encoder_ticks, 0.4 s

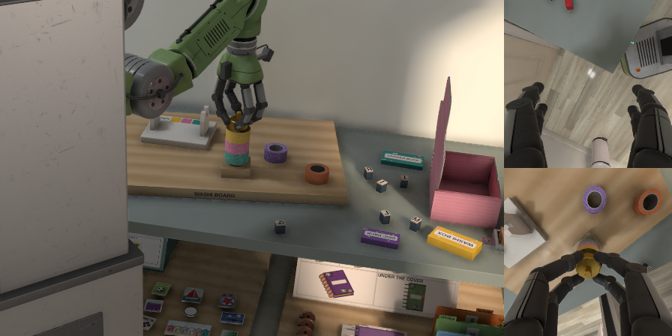R joints 71 -27 93 47 60 -148 156, 206 -565 968, 0 -1 -100, -97 -23 0, 13, tips 20 -13 145, 18 16 145, -18 14 145, -18 -13 145. L joints -24 2 75 36 134 136 133, 527 -24 986, 5 -13 -99, -93 35 -9, 126, tips 18 74 147, 18 -74 147, -18 -74 147, -18 74 147. Torso joints 735. Base. Camera -1071 347 1707, 70 -53 -48, -57 -82 6
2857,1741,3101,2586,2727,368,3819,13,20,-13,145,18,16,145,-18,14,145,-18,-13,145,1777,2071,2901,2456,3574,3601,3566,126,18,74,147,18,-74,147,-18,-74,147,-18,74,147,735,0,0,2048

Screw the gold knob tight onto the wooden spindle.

2858,1741,3094,2589,2733,366,3833,0,20,-14,145,18,15,145,-18,13,145,-18,-12,145,1777,2075,2904,2452,3571,3605,3564,126,18,74,147,18,-74,147,-18,-74,147,-18,74,147,732,0,0,2048
